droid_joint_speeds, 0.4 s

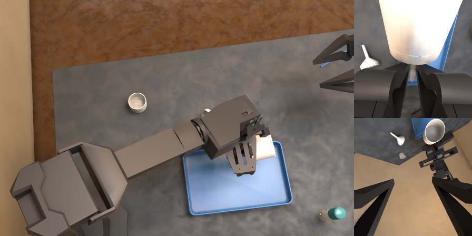R joints 38 12 97 77 55 -73, 354 -30 237, -11 92 -36, -91 5 41, 66. L joints 61 8 104 8 69 155, 224 127 107, -11 -7 -99, -99 -12 12, 8. Camera 44 253 909, 31 0 -95, 0 -100 0

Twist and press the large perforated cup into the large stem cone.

[0.00, 0.00, 0.00, 0.00, 0.00, 0.00, 0.01, 0.25, 0.24, -0.07, -0.24, 0.31, 0.16, 1.00]
